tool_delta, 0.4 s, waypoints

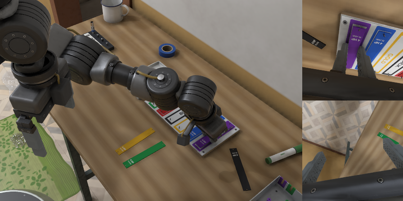R -182 472 395, 0 100 0, 26 0 97, 110. L 158 717 562, 27 94 21, -61 0 79, 19. Camera 746, 0 72 70, 100 0 0

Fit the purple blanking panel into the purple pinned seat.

R500500500 L502500505500500500481
